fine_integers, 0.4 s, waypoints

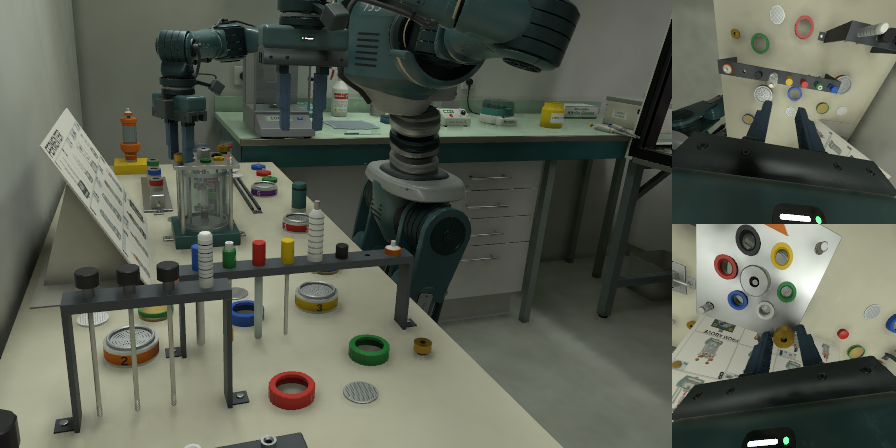R 491 -7 198, 0 0 -100, -57 82 0, 34. L 359 417 332, 0 1 -100, 100 -5 0, 34. Base. Camera 568 1168 449, -32 -89 -32, -95 32 5
49051,-713,19778,9347,-29981,-58,3379,35933,41731,33232,-22723,-21586,-102,3371,0,0,0

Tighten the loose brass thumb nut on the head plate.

49042,-699,19780,10017,-29763,-56,0,35934,41732,33226,-22736,-21550,-108,3371,0,-14,1
